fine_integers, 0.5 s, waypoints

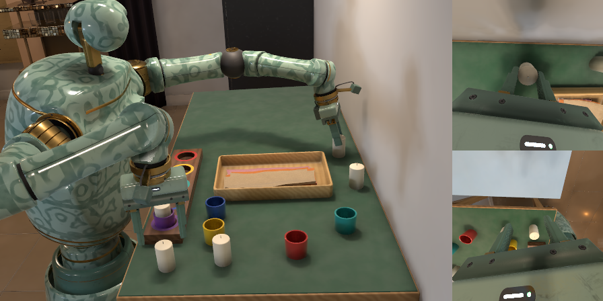R 430 -385 967, -1 -1 -100, -91 -42 1, 64. L 732 277 858, 27 -1 -96, -3 -100 0, 37. Base. Camera 743 -1031 1467, -24 87 -44, 97 23 -8
42956,-38513,96687,26361,-16848,-63,6448,73165,27722,85788,31061,-520,4273,3681,0,0,0

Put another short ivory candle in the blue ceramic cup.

42943,-38537,96683,26361,-16848,-62,6448,72445,27200,89874,31062,-519,4280,3104,1,-16,0
